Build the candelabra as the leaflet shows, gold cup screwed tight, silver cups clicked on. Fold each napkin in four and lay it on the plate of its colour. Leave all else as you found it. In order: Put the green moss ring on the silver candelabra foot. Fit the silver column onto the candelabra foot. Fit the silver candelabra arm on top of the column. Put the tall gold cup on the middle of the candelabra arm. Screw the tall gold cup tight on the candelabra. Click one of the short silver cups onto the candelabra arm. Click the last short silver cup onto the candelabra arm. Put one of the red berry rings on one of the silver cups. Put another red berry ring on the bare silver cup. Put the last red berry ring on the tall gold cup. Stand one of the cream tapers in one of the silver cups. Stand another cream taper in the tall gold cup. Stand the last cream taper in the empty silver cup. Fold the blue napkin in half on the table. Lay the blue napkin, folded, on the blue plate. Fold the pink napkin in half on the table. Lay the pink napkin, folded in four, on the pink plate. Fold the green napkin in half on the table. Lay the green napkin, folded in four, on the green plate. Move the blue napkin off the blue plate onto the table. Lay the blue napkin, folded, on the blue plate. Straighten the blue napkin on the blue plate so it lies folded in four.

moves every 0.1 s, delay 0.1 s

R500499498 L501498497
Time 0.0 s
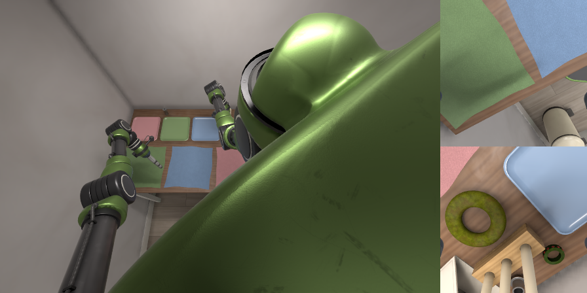C565 R503718402500600500419500559126t500425646i512574647m488574647e513643331 L405706329500600500580500441126t500575645i512426647m488426647e426615268 E448565

R500499499501501500500 L500499497500499501500
R500499499503502500500 L498500496501498501500
R501499500506504501500 L493503494501495503500
R501499500509507501500 L488505492502491505500
R502499499512510502500 L483507489503487507500
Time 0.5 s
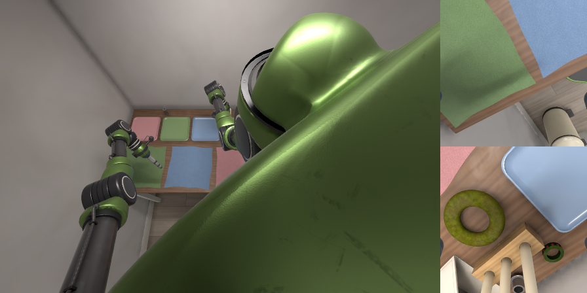C565 R503718402500600502421498561126t500425646i512574647m488574647e513644330 L404706329499600500582501442126t500575645i512426647m488426647e426616267 E448565

R502498499514513502500 L481508486503484508500
R502496499516514503500 L479508484503483508500
R502494500516515503500 L479507482503482508500
R503493499516516504500 L479506479503481508500
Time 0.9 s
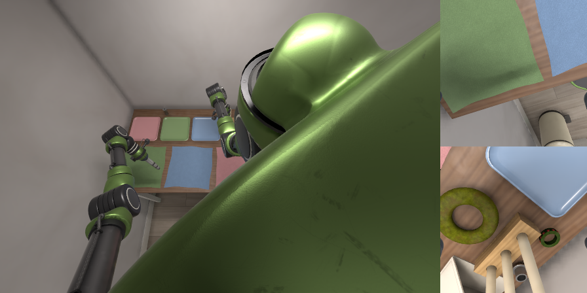C565 R504718403499599517429487570126t500425646i512574647m488574647e515647323 L398709326490600502589509456126t500575645i512426647m488426647e427625259 E448565

R503492499515517504500 L481504477503481508500
R503490498515518505500 L482502476503480507500
R503488499514518505500 L483501475502480507500
R503486499513519505500 L484500473502480506500
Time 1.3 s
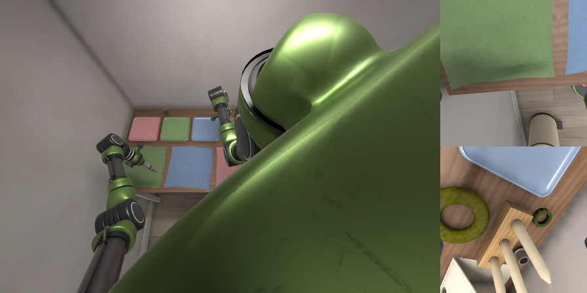C565 R504716404499594534444471578126t500425646i512574647m488574647e518650315 L391711319481598502596519477126t500575645i512426647m488426647e429634250 E448565

R503486500512519505500 L485500472502480506500
R503485500511519506500 L487499471503480505500
R503485501510520506500 L488498470503480504500
R503485500509520507500 L489497470502480504500
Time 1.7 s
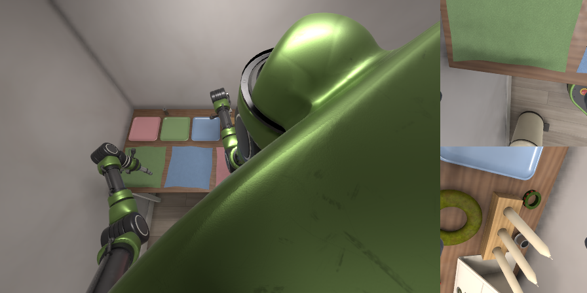C565 R505711404502588547464457583126t500425646i512574647m488574647e520652309 L386711311475597499597525500126t500575645i512426647m488426647e432640240 E448565

R503484499509520507500 L490497469502480504500
R502484498509520507500 L492497469502479503500
R502484497508521507500 L494496468502479503500
R502484496507521508500 L495495468502479502500
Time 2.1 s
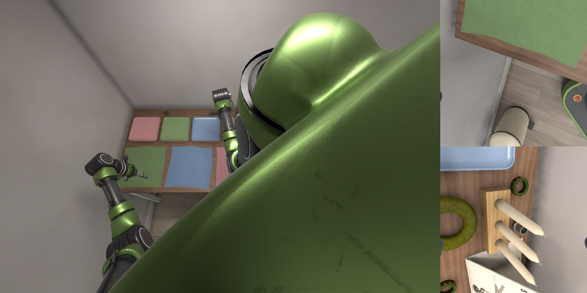C565 R506706405507584555487447584126t500425646i512574647m488574647e521653305 L383710301472596495593529522126t500575645i512426647m488426647e435645231 E448565

R503484495506521508500 L496495468502480502500
R503485494505520509500 L496494468503480502500
R502485493505520509500 L497493468503479501500
R502485492504521509500 L499493468503479501500
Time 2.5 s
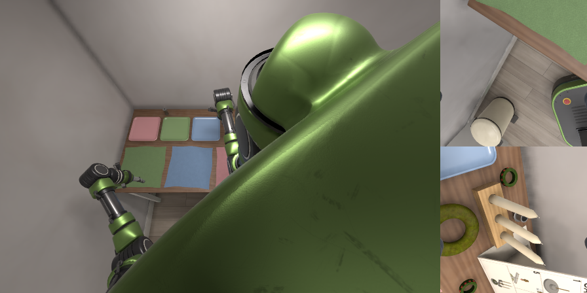C564 R507701404513580558512441580126t500425646i512574647m488574647e522653302 L381709291471595491585530544126t500575645i512426647m488426647e439649223 E448565

R501486491504521509500 L500492469503479500500
R501486490503521510500 L501492469503480500500
R500487490502520510500 L501492470503480500500
R500488489501520511500 L502491471503480500500
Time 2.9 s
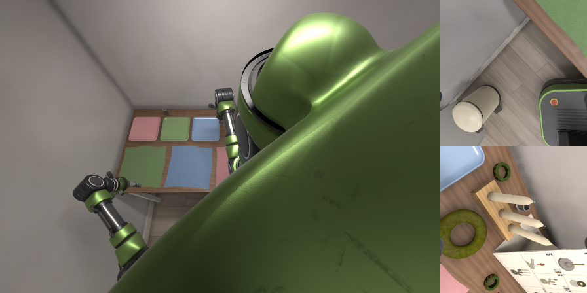C564 R508697402519580557536440571126t500425646i512574647m488574647e523654299 L381706281473596487572528564126t500575645i512426647m488426647e444652215 E448565

R499489488500520511500 L503491471503479500500
R499489487499520511500 L504491471503479499500
R498490486498520511500 L505490472503479499500
R497490485498520511500 L505490473504480499500
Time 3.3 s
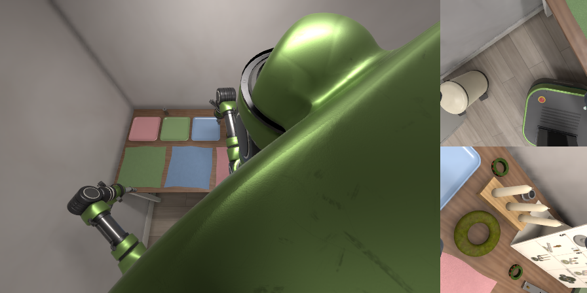C564 R507693398522582553558446560126t500425646i512574647m488574647e523654296 L382704272477596485555526580126t500575645i512426647m488426647e450653209 E448565

R495491484497520511500 L506490474504480498500
R494492484496520511500 L507489475504480498500
R494493483495519512500 L508489476504480498500
R493493483494519512500 L508488476505480498500
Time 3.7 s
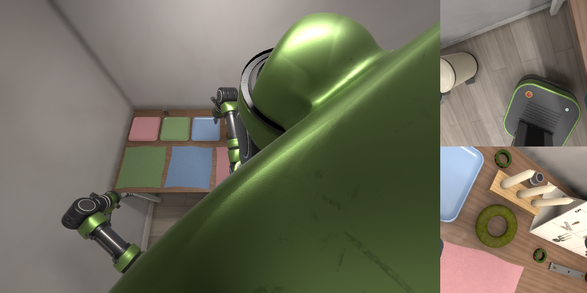C564 R506691394522586546575455548126t500425646i512574647m488574647e524654294 L384701264482597485538521590126t500575645i512426647m488426647e455654203 E448565

R492494482493518512500 L508488477505480498500
R491494482492518512500 L509488478505480497500
R490494481491518512500 L509488479505480497500
R489494481490517512500 L510488480506480497500
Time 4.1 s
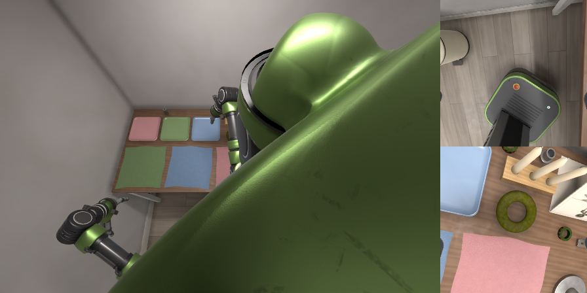C564 R503689388519592534590470531126t500425646i512574647m488574647e524654293 L387697256488598487514515598126t500575645i512426647m488426647e461654199 E448565

R488494480489517511500 L510487481506480497500
R488494480488516511500 L510487482506481497500
R487494480487516511500 L510486483506481496500
R488495481488515511500 L509487485506482496500
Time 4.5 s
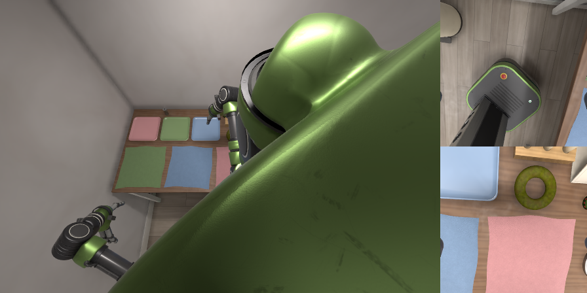C564 R499687381512597519598485515126t500425646i512574647m488574647e524654292 L390693250494599492492508599126t500575645i512426647m488426647e468654195 E448565

R488495482488513510500 L509488486506483497500
R490496485490510508500 L507490489505486498500
R493496489493507506500 L505493492503490498500
R496497493495504503500 L503495495502494499500
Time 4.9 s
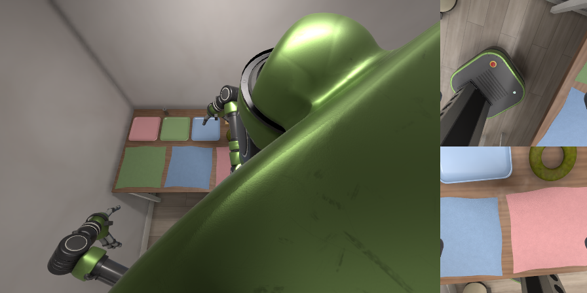C564 R495686375503600504600497501126t500425646i512574647m488574647e524654292 L393689246499600498473502596126t500575645i512426647m488426647e474653193 E448565

hold
R499499498499501501500
hold
hold
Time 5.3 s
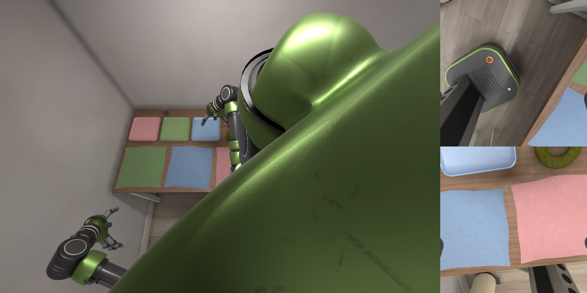C564 R494685374500600500600500498126t500425646i512574647m488574647e524654292 L393688245500600500468500595126t500575645i512426647m488426647e475653193 E448565

hold
hold
R501499499
R502499498 L502499498
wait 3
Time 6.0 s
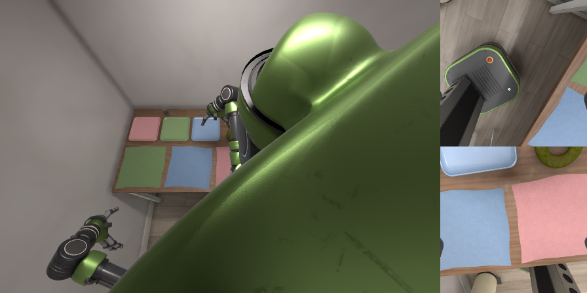C564 R494685373500600500600500497126t500425646i512574647m488574647e524654291 L394688245500600500468500595126t500575645i512426647m488426647e475653193 E448565

R501499499
B500500497
B500500490
B500500479
B500500469
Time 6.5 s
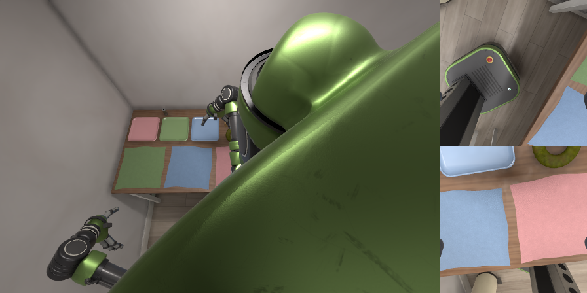C564 R494685373500600500600500498126t500425646i512574647m488574647e525654292 L394688245500600500468500595126t500575645i512426647m488426647e475653193 E448565

B500500460
B500500451
B500500443
B500500436
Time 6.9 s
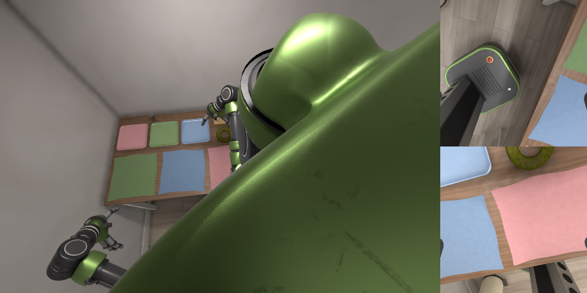C564 R494685373500600500600500498126t500425646i512574647m488574647e525654292 L394688245500600500468500595126t500575645i512426647m488426647e475653193 E448565

B500500430
B500500426
B500500423
B500500422
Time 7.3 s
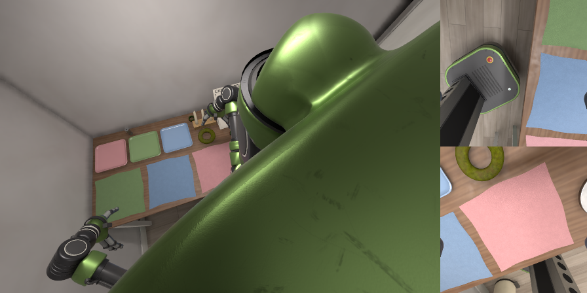C564 R494685373500600500600500498126t500425646i512574647m488574647e525654291 L394688245500600500468500595126t500575645i512426647m488426647e475653193 E448565

B500500422
B500500423
B500500425
B500500429
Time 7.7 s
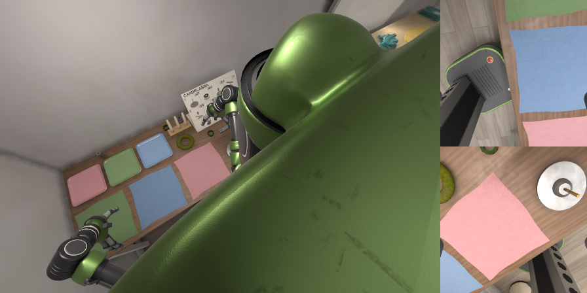C564 R494685373500600500600500498126t500425646i512574647m488574647e526654291 L394687245500600500468500595126t500575645i512426647m488426647e474653194 E448565

B500500434
B500500441
B500500449
B500500457
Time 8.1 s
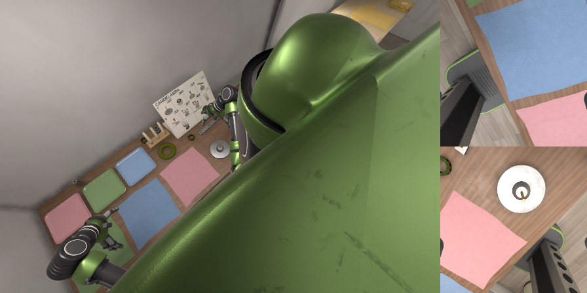C564 R494685373500600500600500498126t500425646i512574647m488574647e524654291 L394687245500600500468500595126t500575645i512426647m488426647e475653193 E448565

B500500466
B500500476
B500500486
hold
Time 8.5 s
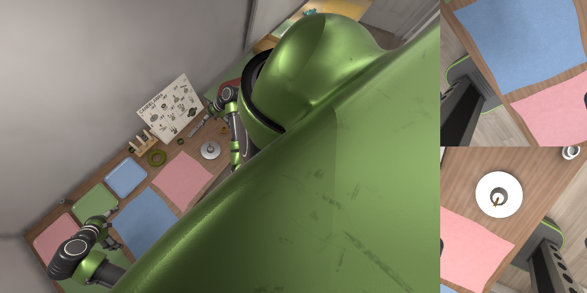C564 R494685373500600500600500498126t500425646i512574647m488574647e525654291 L394687245500600500468500595126t500575645i512426647m488426647e475653193 E448565

hold
hold
hold
hold
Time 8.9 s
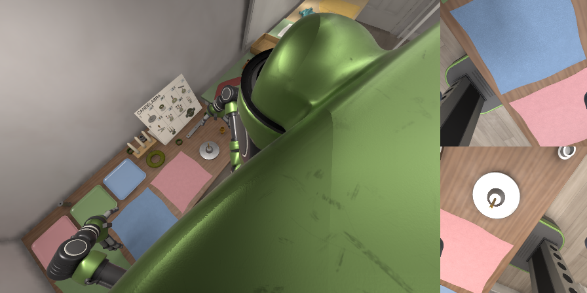C564 R494685373500600500600500498126t500425646i512574647m488574647e525654292 L394688245500600500468500595126t500575645i512426647m488426647e475653193 E448565

E505499
E526494
E558488
E587482
E602479
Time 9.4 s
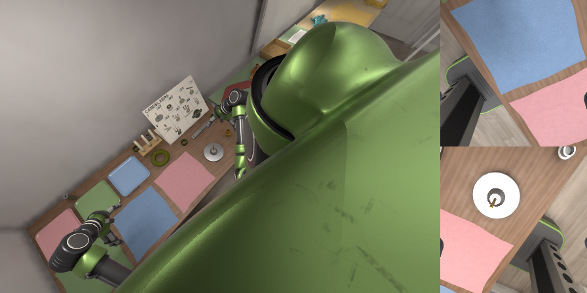C563 R507685373500600500599500488126t500425646i512574647m488574647e530655289 L395688255500600500477500597126t500575645i512426647m488426647e471653195 E453564

E596480
E571485
hold
hold
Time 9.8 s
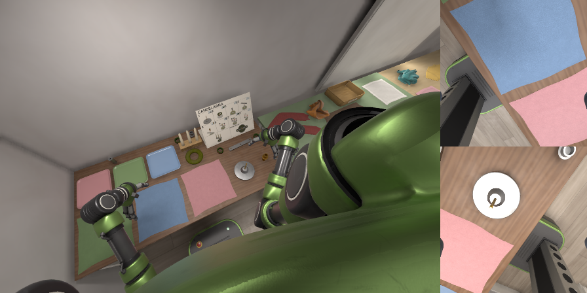C559 R556686360500600500588500452126t500425646i512574647m488574647e546656274 L409689292500600500515500599126t500575645i512426647m488426647e458654208 E475559

hold
hold
hold
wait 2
B502502500
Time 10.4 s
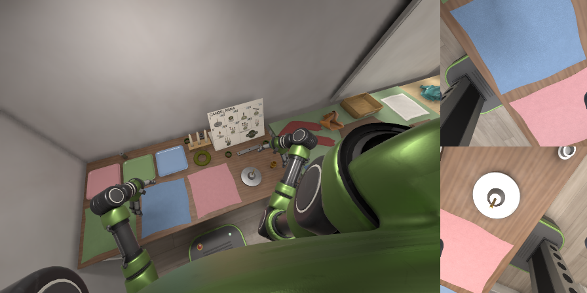C558 R568687354500600500583500444126t500425646i512574647m488574647e550656269 L415689300500600500524500597126t500575645i512426647m488426647e455654212 E480558

B508510499
B516520499
B523530499
B530538499
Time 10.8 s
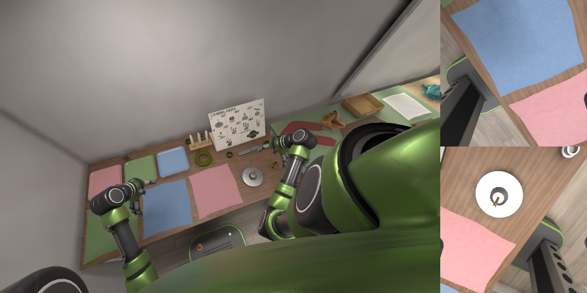C558 R566687355499600500583501444126t500425646i512574647m488574647e546656270 L413688300499600500524500597126t500575645i512426647m488426647e452654213 E480558

B535544499
B538547499
B538547498
B537546498
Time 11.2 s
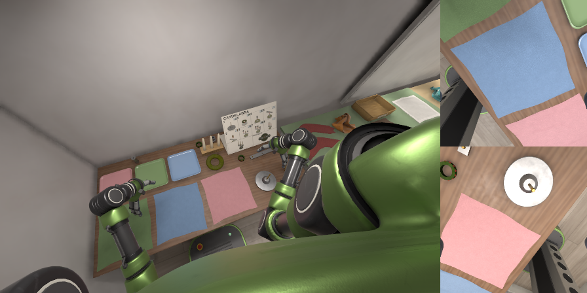C558 R568687354500600500583500445126t500425646i512574647m488574647e550656269 L414689300500600500524500597126t500575645i512426647m488426647e456654212 E480558

B534542499
B529536499
B522528499
B515519499
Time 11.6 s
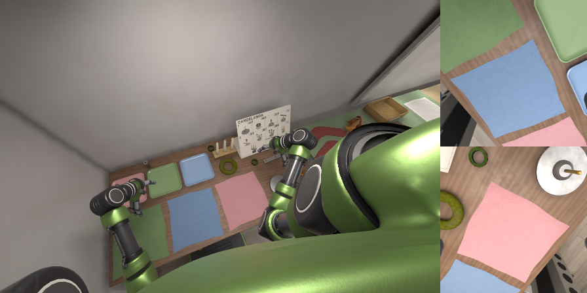C558 R569687354500600500583500444126t500425646i512574647m488574647e551656268 L415689299500600500524500597126t500575645i512426647m488426647e457654211 E480558

B507509500
hold
hold
hold
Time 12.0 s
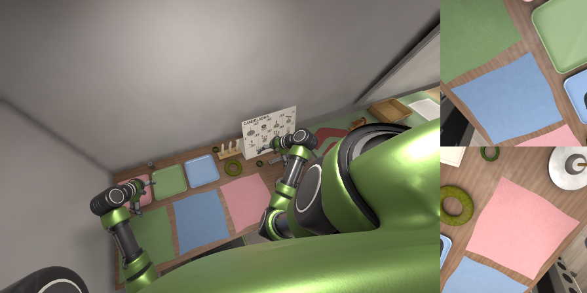C558 R569687354500600500583500444126t500425646i512574647m488574647e552656268 L416689299500600500524500597126t500575645i512426647m488426647e458654211 E480558

hold
hold
hold
hold
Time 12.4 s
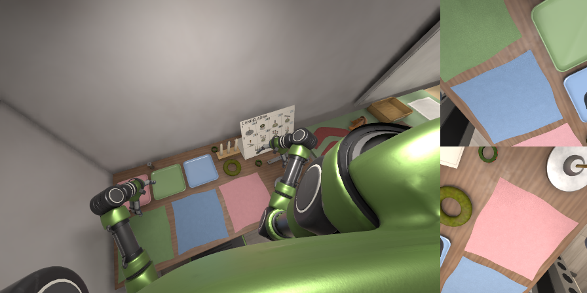C558 R568687355500600500583500444126t500425646i512574647m488574647e549656269 L414689300500600500524500597126t500575645i512426647m488426647e455654212 E480558

hold
hold
hold
hold
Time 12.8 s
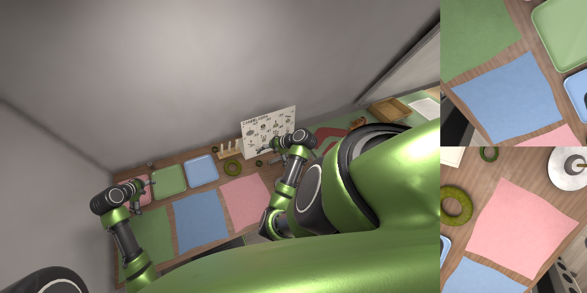C558 R568687354500600500583500444126t500425646i512574647m488574647e550656269 L415689300500600500524500597126t500575645i512426647m488426647e456654212 E480558

hold
hold
R500502499 L500502499
R500507498e500508500 L500507498e500508500
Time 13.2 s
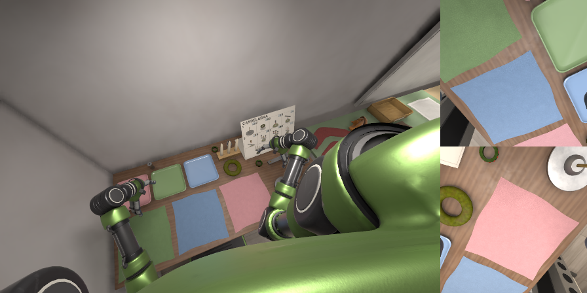C558 R568687354500600500583500444126t500425646i512574647m488574647e550656269 L415689300500600500524500597126t500575645i512426647m488426647e455654212 E480558

R500514498e500515500 L501514498e500515500
R500521498e500523500 L500522498e500523500
R500528499e500526500 L500528499e500526500
R500533499e499528499 L500533499e501527499
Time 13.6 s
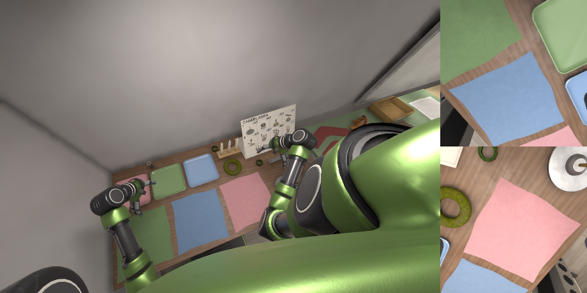C558 R568687354500600500583500444126t500425646i512574647m488574647e550656269 L415689300500600500524500597126t500575645i512426647m488426647e455654212 E480558

R500532499e500528499 L500532499e501528499
R500529499e500528500 L500530499e500528500
R500527499e500528500 L500527499e500528500
R500527499e500528500 L500527499e500528500
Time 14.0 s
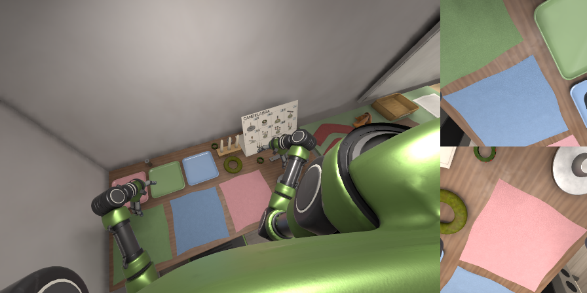C558 R568689354500600500583500444126t500425646i512574647m488574647e550656268 L415691300500600500524500597126t500575645i512426647m488426647e456654211 E480558

R500527499e500528500 L500527499e500528500
R500527499e500528500 L500527499e500528500
R500527499e500528500 L500527499e500528500
R500527499e500528500 L500527499e500528500
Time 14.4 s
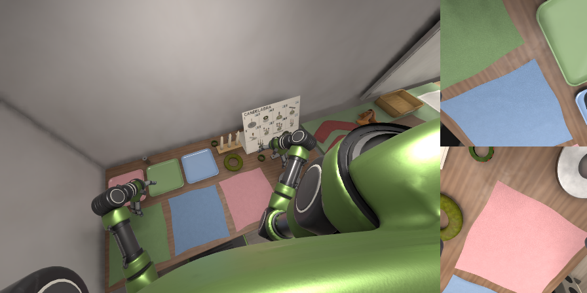C558 R568689354500600500583500444126t500425646i512574647m488574647e549657269 L415691300500600500524500597126t500575645i512426647m488426647e456655212 E480558

R500527499e500528500 L500527499e500528500
R500527499e500528500 L500527499e500528500
R500526499e500528500 L500527499e500528500
R500524499e500528501 L500525499e500528500
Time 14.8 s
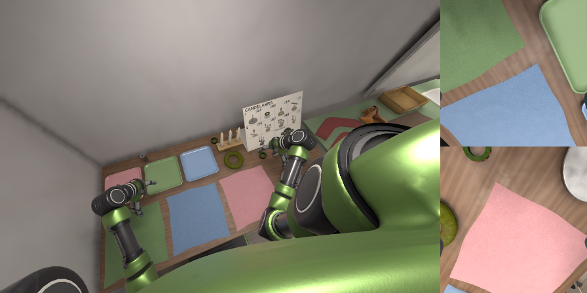C558 R568689354500600500583500444126t500425646i512574647m488574647e550656269 L415691300500600500524500597126t500575645i512426647m488426647e456654212 E480558

R500520499e501528502 L500520499e499528501
R500514499e501520502 L500514499e499521501
hold
hold
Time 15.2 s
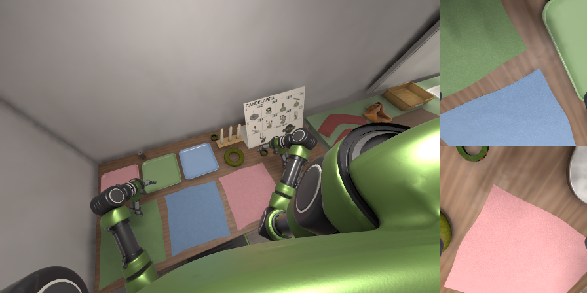C558 R568687354500600500583500444126t500425646i512574647m488574647e550656269 L415689300500600500524500597126t500575645i512426647m488426647e455654212 E480558

hold
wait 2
Rt500496498i500504498m500504498
Rt500487493i500514493m500514493
Rt500478486i500523487m500523487
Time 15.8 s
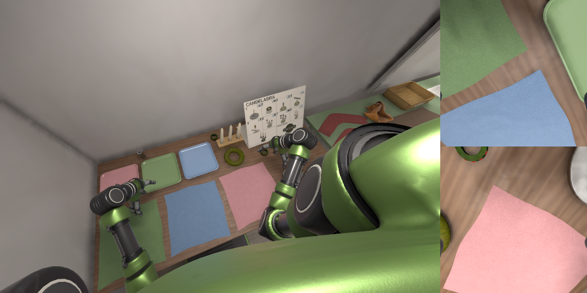C558 R568687354500600500583500444126t500425645i512574646m488574646e550656269 L415689300500600500524500597126t500575645i512426647m488426647e455654212 E480558

Rt500476483i500524484m500524484
Ri500517487m500517487
hold
hold
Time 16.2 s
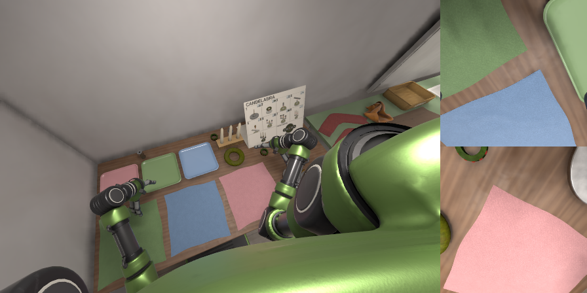C558 R568687354500600500583500444126t500403631i512596634m488596634e550656269 L415689300500600500524500597126t500575645i512426647m488426647e455654212 E480558

hold
R498500499501499500500t500504503i500496503m500496503 L498500502501501501500t500497500i500504500m500504500
R495501500502497500500t500512508i500488507m500488507 L496500506501503501500t500488500i500512500m500512500
R489503501504493500500t500506505i500495504m500495504 L492500514503507503500t500488500i500512500m500512500
R483505503506489499500t500502501i500498501m500498501 L489501521504511504500t500489500i500511500m500511500
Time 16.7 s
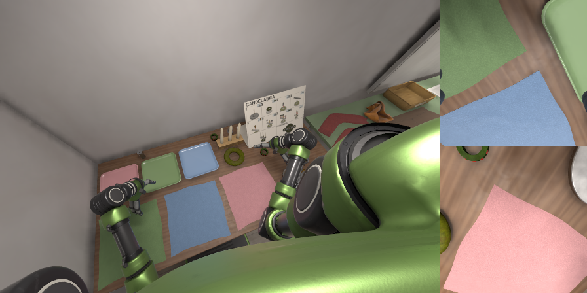C558 R567687355500600501584501445126t500402630i512597632m488597632e549656269 L414689301499600500525500597124t500571646i512431647m488431647e455654213 E480558

R477507505508486499500t500504502i500496502m500496502 L485502529506514506500t500489500i500511500m500511500
R473508506509484499500t500502501i500497501m500497501 L482503534507516507500t500489500i500511500m500511500
R471509506509482499500t500504503i500496502m500497502 L480503537507517508500t500489500i500511500m500511500
R471509506510482499500t500507504i500496502m500496502 L480502539507518508500t500489500i500511500m500511500
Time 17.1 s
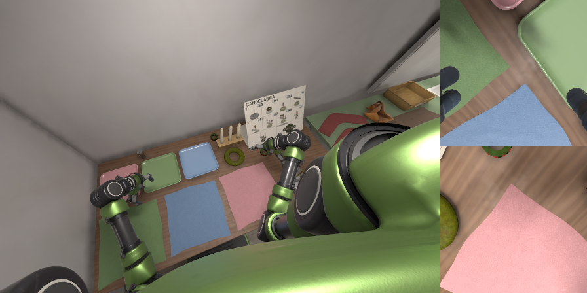C558 R561689356500600508591503458126t500408634i512591635m488591635e548656266 L409690309494600506538497592094t500556646i512445647m488445647e451655219 E480558

R470510506510482499500t500518509i500487506m500487506 L479502539507518508500t500489500i500511500m500511500
R470510506510482499500t500504503i500497502m500496503 L480502539508518507500t500500499i500500499m500500499
R470509507510482499500t500508504i500493504m500492504 L479503538508518507500t500491499i500507499m500507499
R471509507510481499500t500491496i500506498m500506498 L479503538508518508500t500497500i500503500m500503500
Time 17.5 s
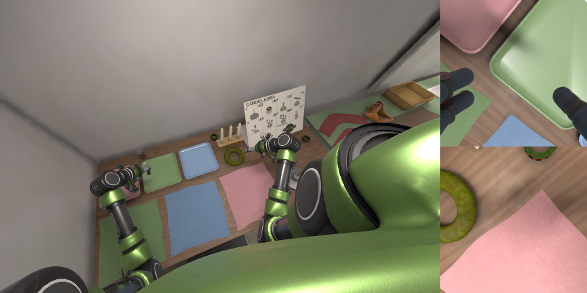C558 R551692359499598519597505478126t500419641i512583639m488583640e548656262 L402691322487598515557495582072t500545646i512456647m488456647e445656228 E480558

R471510507510481499500t500493496 L479503538508518508500t500495500i500505500m500505500
R471510506510481500500m500506497 L479502539508518508500t500491499i500507500m500507500
R471510506510482500500 L479502539507518508500t500479496i500516498m500516498
R471510506510482500500 L480502539507518508500t500500501i500501500m500501500
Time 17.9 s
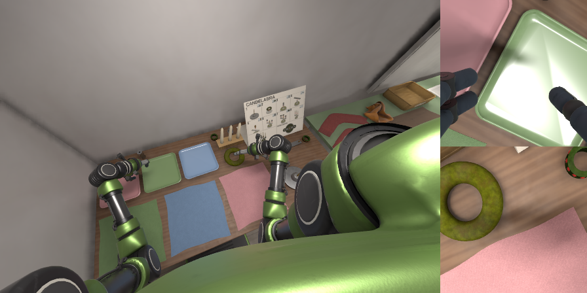C558 R541696361495596529600505500126t500411637i512588638m488588638e548656261 L395692335483595527573494568063t500540645i512460646m488460646e439655237 E480558

R471509507510482499500 L480503538507519508500t500506501
R471509507510482499500 L480503538508518507500i500492501m500492501
R473508507510483499500 L481502535507517507500
R476508506509485499500 L483501531506515506500t500502500
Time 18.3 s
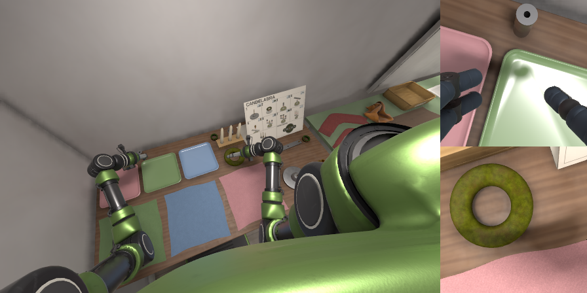C558 R531699364489592538598503521126t500410636i512589638m488589637e549656261 L388693348481591537586497551058t500538646i512463646m488463646e432653247 E480558

R482506504507488500500 L487501524505511505500
R488504502504492500500 L491500516504508503500
L495500508
R497500500501498500500 L498499503501502501500
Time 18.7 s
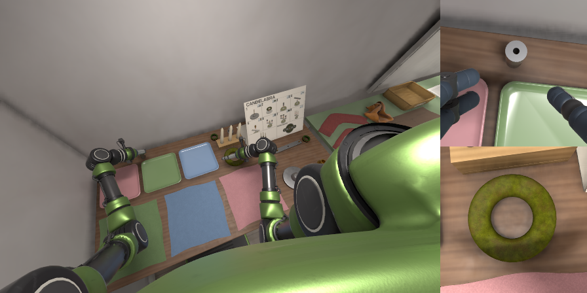C558 R525701365484589543594500535126t500410636i512589638m488589637e549656261 L383694357482587545592499538062t500540645i512461647m488461647e427650254 E480558

hold
hold
hold
R500502500 L500502501
R500504501 L499505503
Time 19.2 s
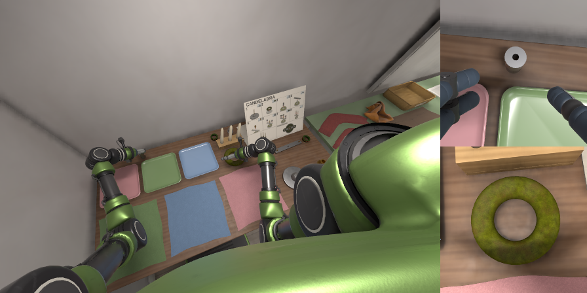C558 R524701366483588544593500536126t500410636i512589638m488589637e549656261 L382694358482587546593500537062t500540645i512461647m488461647e426649255 E480558

R499509504499500500500 L498511506
R498514506498500499500 L497517509
R497519509497500499500 L496523513
R497522510497500499500 L495526515
